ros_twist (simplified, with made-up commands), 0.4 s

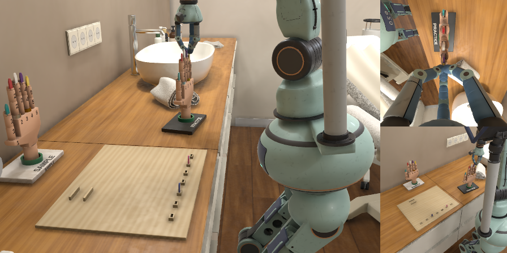R 313 -187 261, 1 0 -100, 75 -66 0, 0, tips 0 -5 147, 5 4 147, -6 3 146. Base. Camera 150 1108 482, 12 -93 -36, -99 -12 -1

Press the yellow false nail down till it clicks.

twist: {linear: {x: -0.001, y: 0.000, z: -0.009}, angular: {x: 0.00, y: 0.00, z: 0.00}}
gripper: {position: 0.000}
thumb: {thumb_x: 0.000, thumb_y: 0.007, thumb_z: -0.003}
index: {index_x: -0.007, index_y: -0.004, index_z: -0.006}
middle: {middle_x: 0.007, middle_y: -0.003, middle_z: -0.006}
cmd_vel: {linear: {x: 0.000, y: 0.000}, angular: {z: 0.000}}
